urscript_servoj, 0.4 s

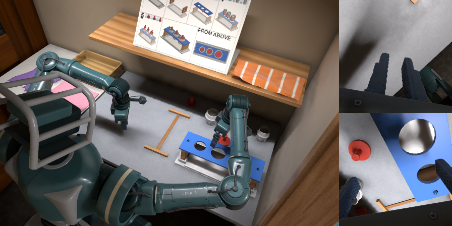R joints 111 67 -96 88 104 -97 -56, 475 -389 169, 8 13 -99, -98 20 -5, 110. L joints 111 17 -95 107 -70 85 24, 361 2 135, 0 0 -100, -90 -43 0, 20. Torso joints 298. Base. Camera -222 -481 1012, 62 29 -73, 45 -89 3
servoj([1.9418, 1.1668, -1.6811, 1.5356, 1.8078, -1.6852, -0.9821]) # right
rq_move(0) # right
servoj([1.9426, 0.2948, -1.6621, 1.8615, -1.2200, 1.4916, 0.4129]) # left
rq_move(208) # left
set_torso([0.298])
set_base([0.000, 0.000, 0.0000])

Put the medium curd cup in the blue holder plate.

servoj([1.8293, 1.0936, -1.6406, 1.4330, 1.8577, -1.4559, -0.8092]) # right
rq_move(31) # right
